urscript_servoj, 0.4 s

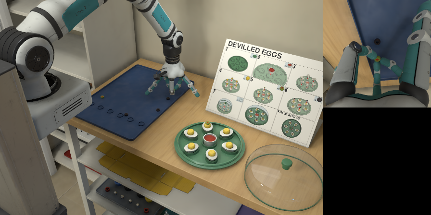R joints 5 65 78 0 37 -33, 670 -56 29, 0 0 -100, 89 46 0, 14, tips 0 -14 132, 109 -36 133, 9 12 132, -9 12 132, -106 -34 135. Torso joints 863. Base. Camera -402 -757 867, 66 47 -58, 56 -83 -4
servoj([0.0931, 1.1389, 1.3604, 0.0015, 0.6406, -0.5718])
rq_move(233)
set_thumb([0.000, -0.014, 0.132])
set_index([0.109, -0.036, 0.133])
set_middle([0.009, 0.012, 0.132])
set_ring([-0.009, 0.012, 0.132])
set_little([-0.106, -0.034, 0.135])
set_torso([0.863])
set_base([0.000, 0.000, 0.0000])

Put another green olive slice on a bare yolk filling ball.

servoj([0.2099, 0.9621, 1.6234, 0.0019, 0.5563, -0.6883])
rq_move(235)
set_index([0.109, -0.035, 0.133])
set_middle([0.008, 0.011, 0.132])
set_ring([-0.009, 0.011, 0.132])
set_base([0.000, 0.000, 0.0002])
